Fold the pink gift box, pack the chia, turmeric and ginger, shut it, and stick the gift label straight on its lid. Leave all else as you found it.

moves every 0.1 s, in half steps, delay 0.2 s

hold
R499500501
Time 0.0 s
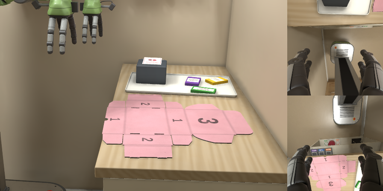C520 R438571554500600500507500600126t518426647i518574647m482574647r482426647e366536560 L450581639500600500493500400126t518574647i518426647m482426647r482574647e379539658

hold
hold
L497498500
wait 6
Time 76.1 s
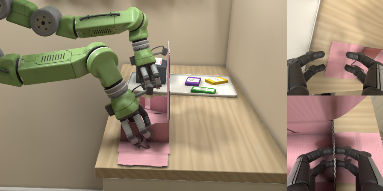C520 R505622494549587498495500400000t518492629i518506629m482507630r482493630e397572495 L510616577527594479515475404049t518532630i518468631m482468631r482532630e416559592

hold
hold
Rt500510494i500484490m500482488r500517489 L501512499
Rt500514491i500478484m500476482r500523483 L501524499
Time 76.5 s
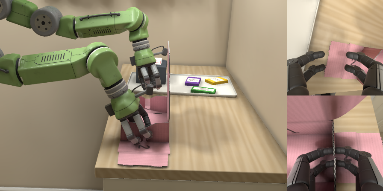C520 R505622494549587498495500400000t518492629i518506629m482507630r482493630e397572495 L510616577527594479515475404049t518532630i518468631m482468631r482532630e417559592

Rt500515490i500477483m500475481r500524482 L499532499500498500500
L500530497
L500526494
L500516489
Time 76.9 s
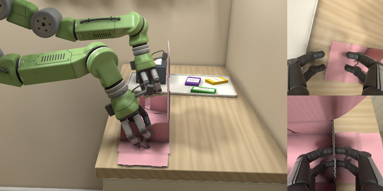C520 R505622494549587498495500400000t518492629i518506629m482507630r482493630e397572495 L510621576527594480516475405049t518532630i518468631m482468631r482532630e417560592

L498508485
L499506480e500508494
L499504477m500500501e500506494
L499504477e500504494
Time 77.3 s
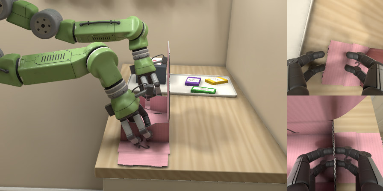C520 R505622494549587498495500400000t518492629i518506629m482507630r482493630e397572495 L510623574527594480516475404049t518532630i518468631m482468630r482532630e417561592

L498506482e498502496
Lm500508501e497504497
L497504492m500511500
L497498492m500512500
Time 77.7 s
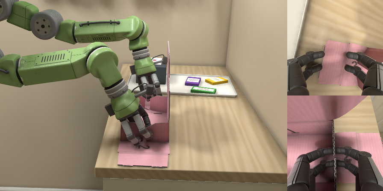C520 R505622494549587498495500400000t518492629i518506629m482507630r482493630e397572495 L510622572527594481515476404049t518532630i518468631m482460630r482532630e417562591

L498490490m500514499
L498480490m500515499
L500472489m500517497
L501468487m500519496
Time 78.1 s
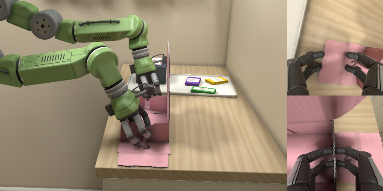C520 R505622493549587498495500400000t518492629i518506629m482508630r482493630e397572495 L510621572527594480515476404048t518532630i518468631m482460633r482532630e417561591

L501466484m500520495
L499466480m500520494
L499466477m500520494
L499472477
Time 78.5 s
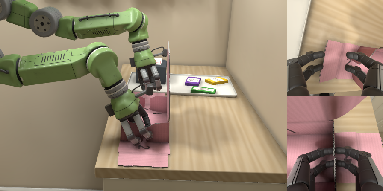C520 R505622493549587498495500400000t518492629i518506629m482507630r482493630e397572495 L510614571527594480515476404048t518532630i518468631m482464632r482532630e417559590

L501482484
Lm500505498
Lm500501500
Lm500499501
